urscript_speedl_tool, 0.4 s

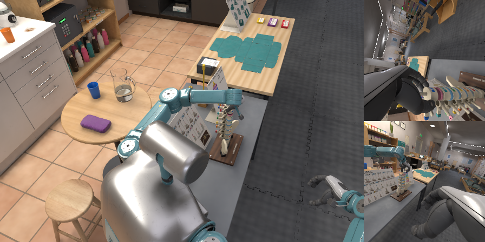R 419 870 493, -43 88 21, 29 -9 95, 53, tips 15 12 125, 24 81 125, 6 81 125. L 212 954 1024, -33 89 32, -71 0 -71, 33, tips 15 -22 124, 24 -70 125, 6 -71 125. Base. Camera 1988, -3 71 70, 100 4 0

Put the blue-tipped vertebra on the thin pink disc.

speedl(in_tool([0.000, 0.000, 0.000, 0.00, 0.00, 0.00]), a=5) # right
rq_move(113) # right
set_thumb([0.000, 0.000, 0.000]) # right
set_index([0.000, 0.000, 0.000]) # right
set_middle([0.000, 0.000, 0.000]) # right
speedl(in_tool([0.011, -0.001, 0.024, 0.01, 0.00, 0.02]), a=5) # left
rq_move(161) # left
set_thumb([-0.001, 0.023, 0.003]) # left
set_index([0.000, -0.011, 0.001]) # left
set_middle([0.000, -0.012, 0.003]) # left
set_base([0.000, 0.000, 0.000])
